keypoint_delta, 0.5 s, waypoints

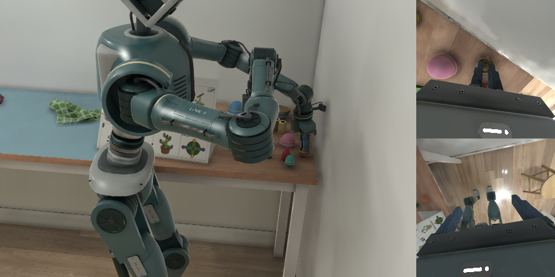R 149 602 1161, 1 100 0, -3 0 -100, 110. L 383 867 1599, 17 98 4, 24 0 -97, 13. Base. Camera 1708, 2 47 88, 100 -3 0

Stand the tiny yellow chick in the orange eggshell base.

R500500500 L500499502499500504501500496 B500500500
